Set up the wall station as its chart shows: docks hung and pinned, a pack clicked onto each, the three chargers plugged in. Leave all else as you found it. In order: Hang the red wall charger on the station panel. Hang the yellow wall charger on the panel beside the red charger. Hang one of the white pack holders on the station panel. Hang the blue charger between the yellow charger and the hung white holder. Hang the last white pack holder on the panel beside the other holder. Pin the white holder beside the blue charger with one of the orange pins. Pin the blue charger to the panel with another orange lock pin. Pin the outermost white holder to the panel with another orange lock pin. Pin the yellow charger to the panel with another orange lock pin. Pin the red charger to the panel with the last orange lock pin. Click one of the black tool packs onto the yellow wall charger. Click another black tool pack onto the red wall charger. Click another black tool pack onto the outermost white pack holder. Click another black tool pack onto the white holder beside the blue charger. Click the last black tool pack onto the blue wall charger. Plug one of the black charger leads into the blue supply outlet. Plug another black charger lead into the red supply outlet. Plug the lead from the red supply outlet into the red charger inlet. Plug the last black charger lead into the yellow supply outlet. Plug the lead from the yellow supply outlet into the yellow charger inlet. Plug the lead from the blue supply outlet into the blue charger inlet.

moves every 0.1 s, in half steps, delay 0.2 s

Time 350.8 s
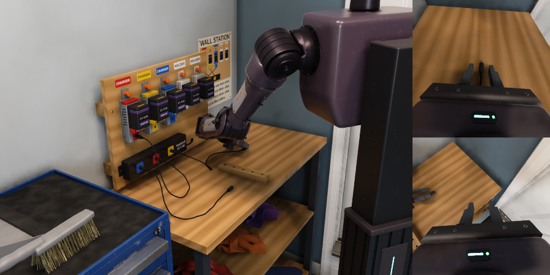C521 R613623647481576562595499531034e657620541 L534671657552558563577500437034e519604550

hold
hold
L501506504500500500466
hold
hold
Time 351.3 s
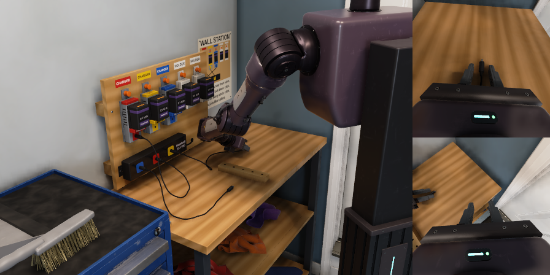C521 R613623647481576562595499531034e657620541 L534674658551558564578500437034e520602553

hold
L498506506
hold
hold
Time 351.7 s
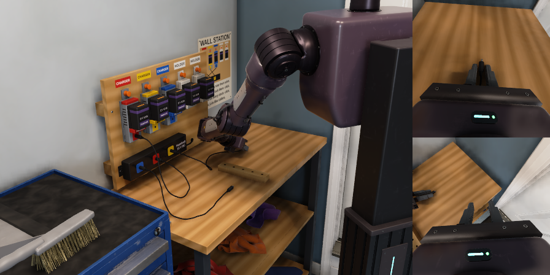C521 R613623647481576562595499531034e657620541 L535674658551558564578500437013e520603552

hold
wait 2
L500510508
L501512513
hold
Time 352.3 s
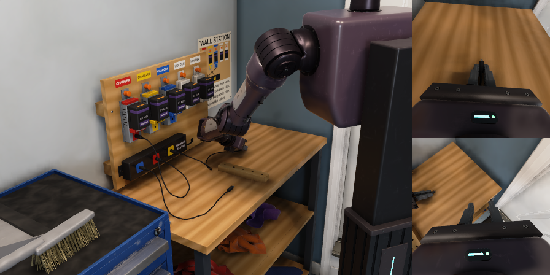C521 R613623647481576562595499531034e657620541 L534674658552557564578500437012e520602553

hold
hold
hold
L499496504
L500480500498498501500
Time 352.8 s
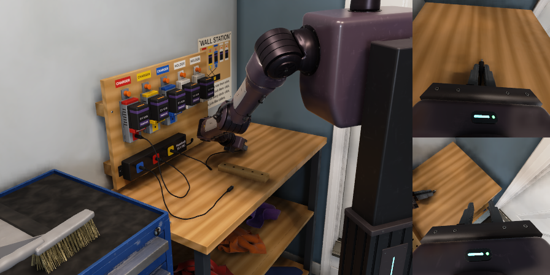C521 R613623647481576562595499531034e657620541 L534674658552557564577500437012e520601554

L499462489500490500500
L495454480501482498500e509556399
L489456470500472500500
L486460467502466501500
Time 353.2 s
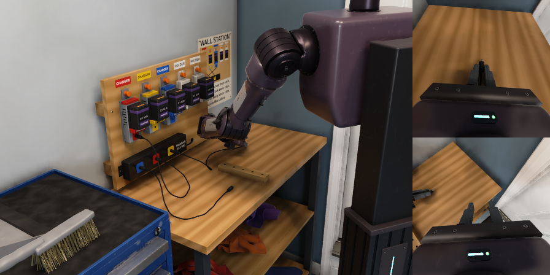C521 R613623647481576562595499531034e657620541 L534669657549558565580500439012e520606547

L486464467502462499500
R505502512 L484466469502462499500
L484466467502462501500
L483464464500462500500
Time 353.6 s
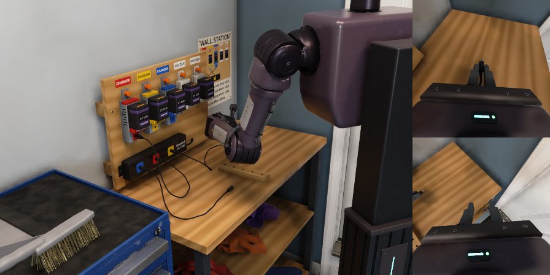C521 R613623647481576562595499531034e657620541 L531659649532557575592500460012e526616527

L477464461500462500500
L472468459502462501500
L464470455502462501500
L459470454500462500500
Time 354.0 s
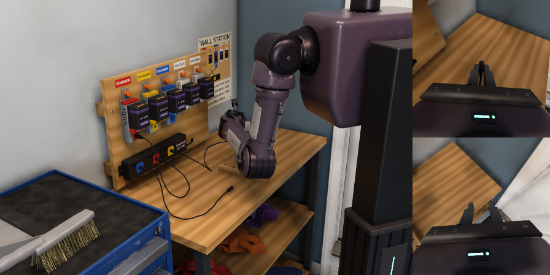C521 R613623647481576562595499531034e657620541 L526650640510557581599500488012e534619511

L451472452500462500500
L445474450499462502500
L442474447499462502500
L440472447500460500500
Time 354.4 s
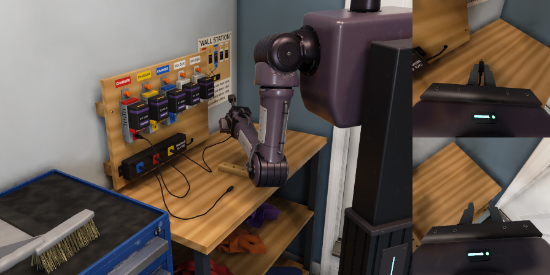C521 R613623647481576562595499531034e657620542 L517642628486557581599499517012e540619499

L438474444500460500500
L438474444499462502500
L435474447499464502500e515490467
L431476450499464502500
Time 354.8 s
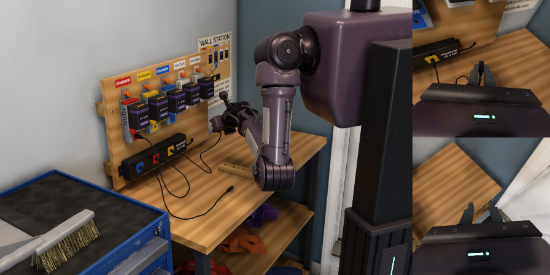C521 R613623647481576562595499531034e657620542 L503636615464557574589499545012e543617491

L425482455499466502500
L417484461499470502500
L409488467499474502500
L406492473500476500500
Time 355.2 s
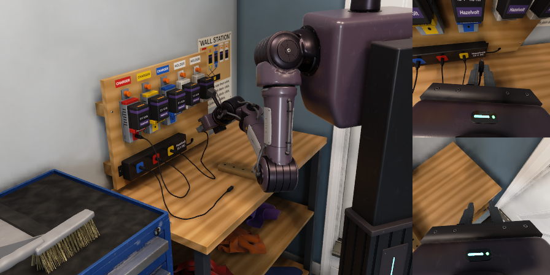C521 R613623647481576562595499531034e657620542 L487630602446557562575499566012e544617490

L415494477500480500500
L432496484499484502500
L455498492499490502500
L476498498500494500500
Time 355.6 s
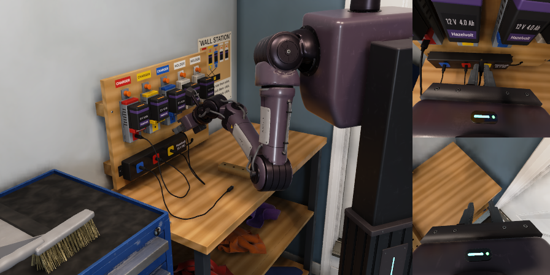C521 R613623647481576562595499531034e657620542 L467628595436557551562499579012e540617493

L493500502
hold
hold
hold
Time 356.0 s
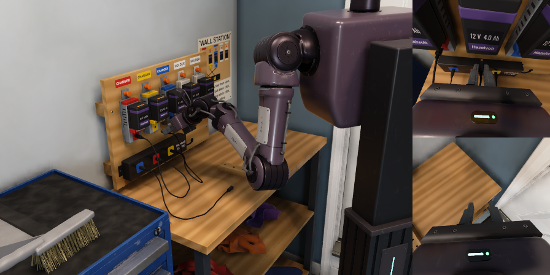C521 R613623647481576562595499531034e656620541 L459628592433556548557499582012e538617494

hold
hold
L506498510
hold
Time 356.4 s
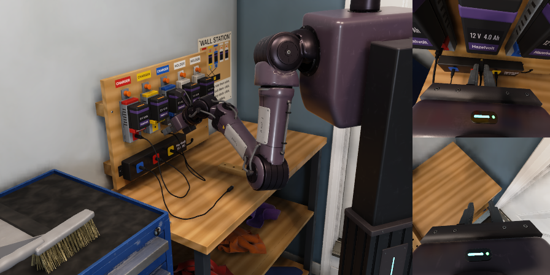C521 R613623647481576562595499531034e657620541 L459628592433556548557499582012e538617494

hold
hold
hold
L499496510499498502500
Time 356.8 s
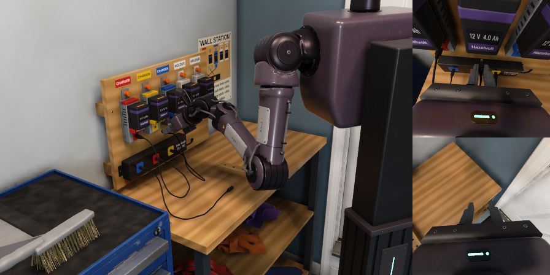C521 R613623647481576562595499531034e657620541 L459627592433556548557499582012e538617494

L492492514501498504500
L485490519502498507500
L482490520504498507500
L485494519
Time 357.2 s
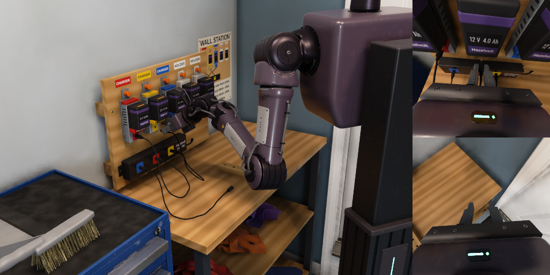C521 R613623647481576562595499531034e657620542 L458627593432555547557500582012e537618495

L489496518
L488496520
L484494523
L479494525
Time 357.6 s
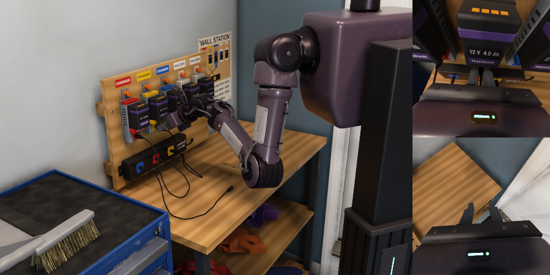C521 R613623647481576562595499531034e657620542 L454625595430553547556500583012e535618498

L474494526
L482496522
L482496522
hold
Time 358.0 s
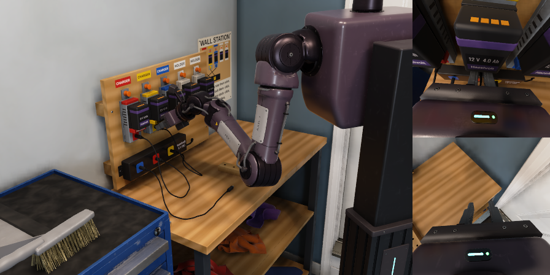C521 R614623646481576562595499531034e657620542 L453625596431555547556500583012e533618501

hold
L489498518503500505500
L496500515501500502500
L501502511
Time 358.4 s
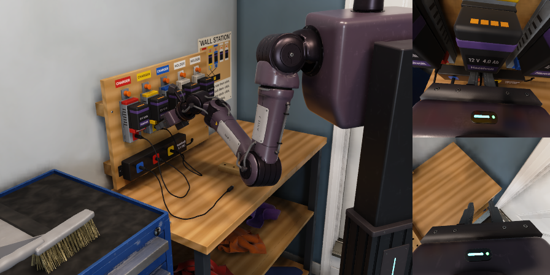C521 R614623646481576562595499531034e657620542 L452625596431555547556500583012e533618501

L508504508500500500500
L508504508
L508504508
hold
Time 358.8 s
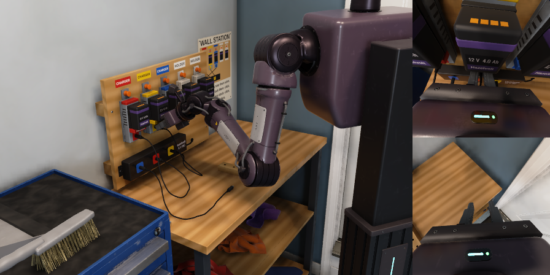C521 R613623647481576562595499531034e656620542 L453625596430555547556500583012e533618500

hold
L508504508498502499519
hold
hold
hold
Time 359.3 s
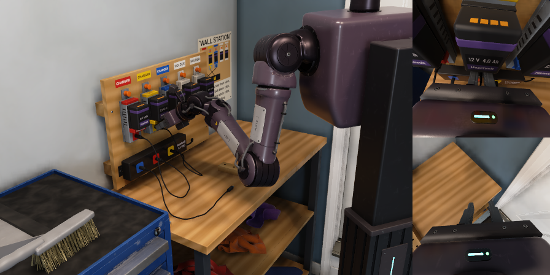C521 R613623647481576562595499531034e656620541 L453625596430554547556500583012e533618500

hold
hold
hold
hold
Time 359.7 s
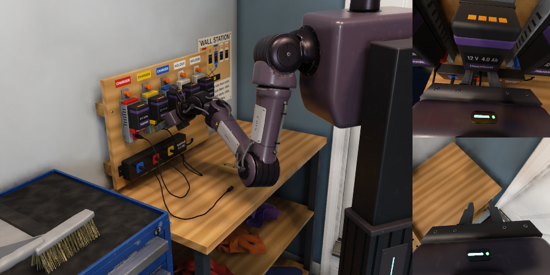C521 R613623647481576562595499531034e656620541 L453625596431555547556501583031e533618499

L515500500
L527496493
L541482486
L553468481502502501503
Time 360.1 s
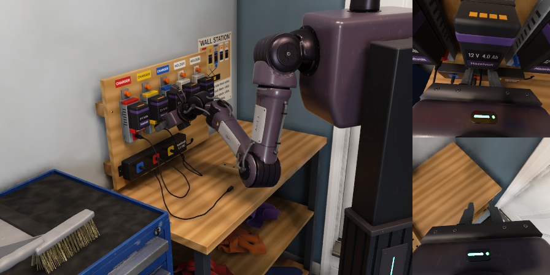C521 R613623647481576562595499531034e657620541 L455625595431555547556501583031e534618498

L562466477502512501500
L568474477500522500500
L568486477500528500500e599472425
L566496478499530502500e596464428
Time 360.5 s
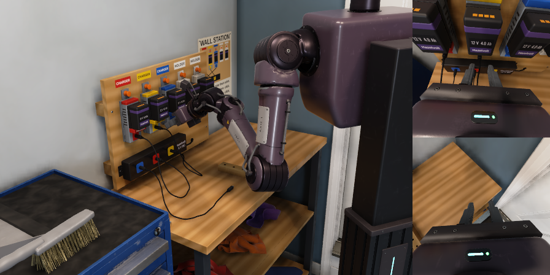C521 R613623647481576562595499531034e657620541 L466619588434555552562500579031e537616490

L561510479498532501500e584464440
L559520483498534499500
L554532485499536498500
L547540488499536498500
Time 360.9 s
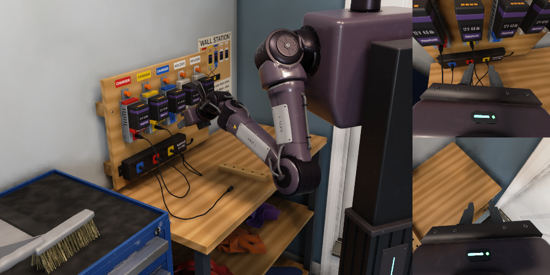C521 R613623647481576562595499531034e656620542 L478618581448555565578502562034e553610476

L540546490499536498500
L535548493500538500500
L533546492500538500500
L534546490498536499500
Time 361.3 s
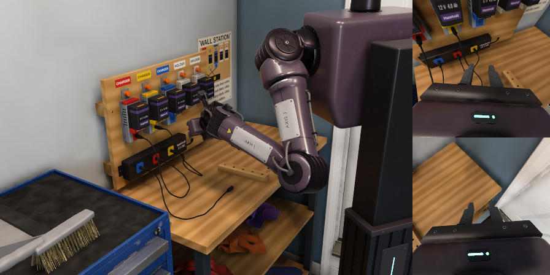C521 R613623647481576562595499531034e657620542 L487626577468556576592501538034e555604467

L534546490498536499500
L534546490500536500500
L534546490500536500500
L534546488498536499500
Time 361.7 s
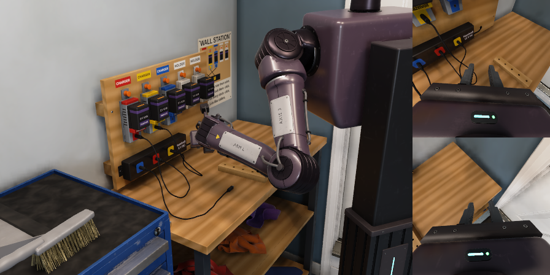C521 R613623647481576562595499531034e656620542 L494635574490557582599501511034e548600461

L534546488498536499500
L532546488498536499500
L533546486499536498500
L533544486498536499500
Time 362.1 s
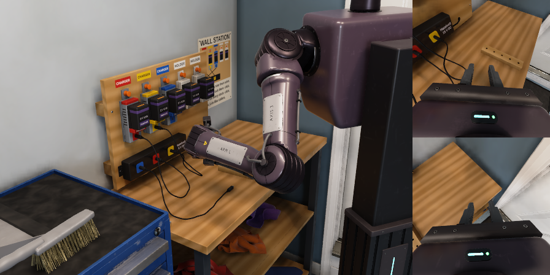C521 R613623647481576562595499531034e656620542 L502645571513557581599501484034e539597459

L531542486500534500500
L528538487500530500500
L525532492498524499500e470492504
L518526494498520499500
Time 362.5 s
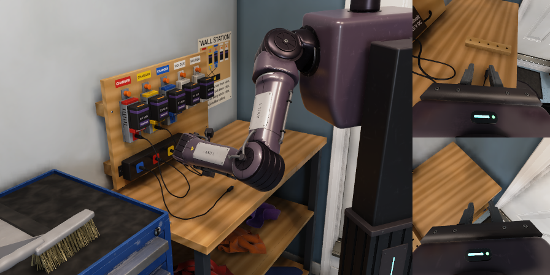C521 R613623647481576562595499531034e656620541 L508654567534557575591500459034e528595459

L514518495498514499500
L509512498498508499500
L506508500
L504504501499502502500
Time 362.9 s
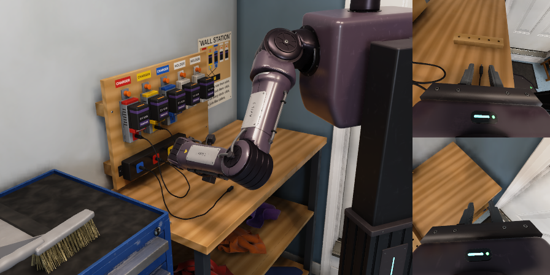C521 R613623647481576562595499531034e656620541 L511658565544557569585500447034e522595462

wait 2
L501504504
hold
L503506505
L504514507
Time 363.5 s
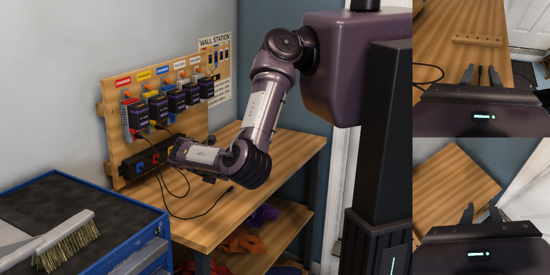C521 R613623647481576562595499531034e656620541 L512658565544558569584500446034e522595462

L506528510
L510546515
L511554520
L509552519
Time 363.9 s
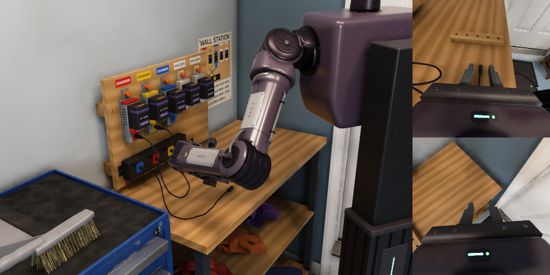C521 R613623647481576562595499531034e656620541 L512662566544558569584500446034e522596463

L508544515
L508530510500498500500
L507518506
L503510503
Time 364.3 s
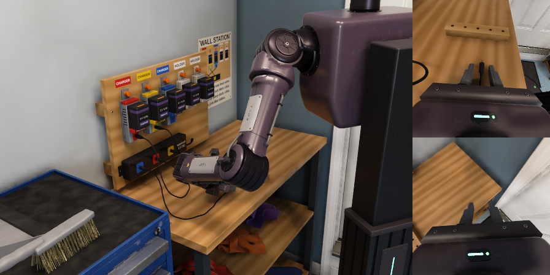C521 R613623647481576562595499531034e656620541 L514673569544558569584500446034e521600468

hold
hold
L501504502498500499466
hold
hold
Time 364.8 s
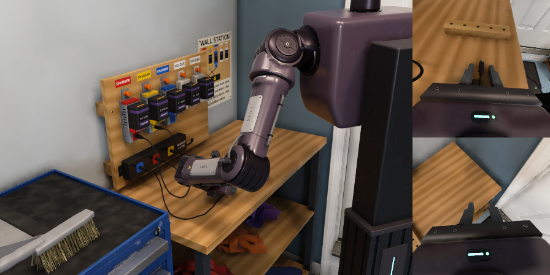C521 R613623647481576562595499531034e656620541 L515674569544557569584500447034e522601469

hold
hold
hold
hold
